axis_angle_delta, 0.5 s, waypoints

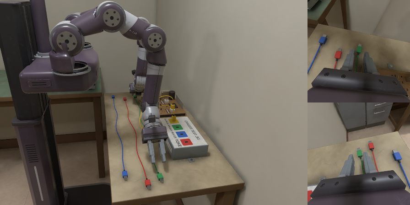R 352 -353 54, 2 -78 -63, -100 0 -2, 30. L 362 307 51, -1 78 -63, 100 1 1, 30. Base. Camera 170 -1017 605, 21 88 -42, 98 -21 4

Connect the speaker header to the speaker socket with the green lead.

right position: -0.3 -2.9 -3.3; rotation: 0.01 0.03 1.00 4.7
left position: 0.2 3.4 -3.3; rotation: 0.01 0.03 -1.00 2.6
base: 0.0 0.0 0.0
